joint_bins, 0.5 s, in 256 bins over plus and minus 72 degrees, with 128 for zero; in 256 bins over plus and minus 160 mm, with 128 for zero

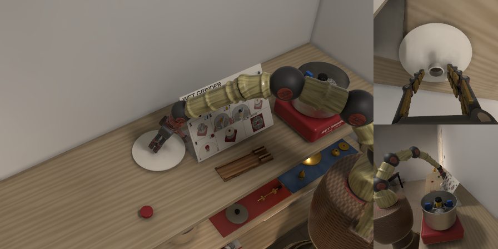R joints -25 41 27 60 -16 28 30, 811 322 65, 43 6 -90, -13 99 0, 67. Torso joints 276. Base. Camera -35 1078 1360, 46 -51 -73, -74 -67 -1

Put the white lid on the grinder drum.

128 128 128 128 128 128 128 16 128 128 128 128
